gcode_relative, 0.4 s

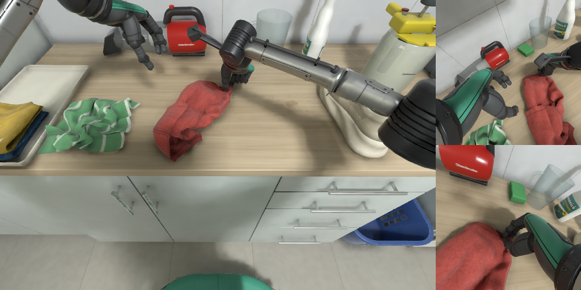R 647 -24 896, 4 20 -98, 93 -37 -4, 0, tips 16 45 120, 23 58 124, 6 57 123, -10 42 56, -22 42 51. L 592 148 1031, -6 -30 -95, -98 18 1, 54, tips 15 -12 124, 24 -82 125, 7 -81 125, -10 -40 66, -22 -39 59. Base. Head 0 46. Camera 131 0 1292, 60 0 -80, 0 -100 0

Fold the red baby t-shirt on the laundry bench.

T1 G91 G1 X-0.8 Y0.6 Z0.2 A0.0 B-0.2 C0.0 S0.5
T1 M100 (thumb) 0.4 4.0 -0.8
T1 M100 (index) -0.3 -4.7 -0.7
T1 M100 (middle) -0.5 -4.6 -0.7
